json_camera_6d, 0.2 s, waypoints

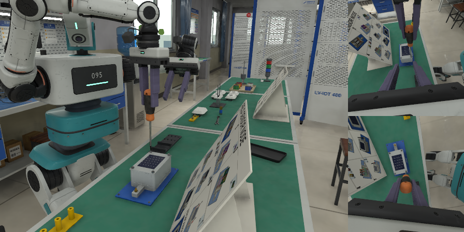R -76 -44 798, 0 96 29, -74 -20 65, 32. L -4 -68 908, -24 87 -43, -94 -10 32, 46. Base. Camera 427, 1 -96 -29
{"right": {"position": [-0.076, -0.044, 0.798], "rotation": [-0.675, 0.212, -0.707, -0.738, -0.196, 0.646], "gripper": 0.032}, "left": {"position": [-0.004, -0.068, 0.908], "rotation": [-0.236, -0.483, -0.843, -0.941, -0.103, 0.322], "gripper": 0.046}, "base": [0.000, 0.000, 0.000]}

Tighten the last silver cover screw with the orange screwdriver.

{"right": {"position": [-0.073, -0.051, 0.794], "rotation": [-0.357, 0.270, -0.894, -0.934, -0.105, 0.342], "gripper": 0.000}, "left": {"position": [-0.004, -0.069, 0.908], "rotation": [-0.236, -0.483, -0.843, -0.941, -0.102, 0.322], "gripper": 0.046}, "base": [0.000, 0.000, 0.000]}
